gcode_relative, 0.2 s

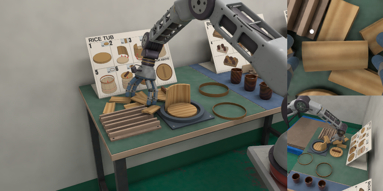R 721 -527 32, 26 27 -93, 70 -71 -1, 114, tips 18 -65 147, 18 65 147, -18 65 147, -18 -65 147. Camera 723 543 562, -1 -90 -44, -100 4 -5

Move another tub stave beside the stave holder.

G91 G1 X0.0 Y0.0 Z0.0 A0.0 B0.0 C0.0 S105.3
M100 (thumb) 0.0 5.1 0.0
M100 (index) 0.0 -4.3 0.1
M100 (middle) 0.0 -11.4 1.1
M100 (ring) 0.0 11.4 1.1
